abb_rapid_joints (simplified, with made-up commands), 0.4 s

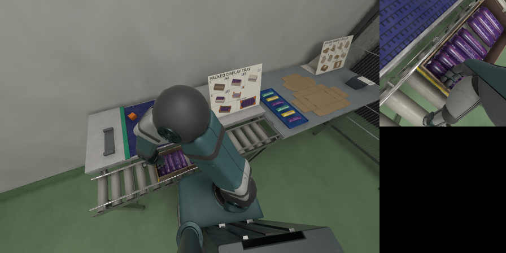R joints -60 27 129 24 136, 248 352 893, -15 58 -80, 20 -77 -60, 75, tips 15 1 124, 21 91 125, 4 91 125. Torso joints 668. Base. Head -7 56. Camera 11 165 1608, 56 -7 -83, -12 -99 0
MoveAbsJ [-60.1,26.8,129.5,23.7,135.8], v10, fine, tool0;
g_MoveTo 74.7;
Set_thumb [14.7,1.2,124.2];
Set_index [21.3,91.4,125.1];
Set_middle [4.4,90.6,125.1];
Set_torso [667.7];
Set_base [0.0,0.0,0.0];
Set_head [-6.9,55.9];

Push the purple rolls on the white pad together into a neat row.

MoveAbsJ [-59.8,26.1,130.1,23.8,135.9], v20, fine, tool0;
g_MoveTo 76.8;
Set_thumb [14.8,2.2,124.2];
Set_index [21.5,92.9,125.2];
Set_middle [3.4,93.5,125.1];
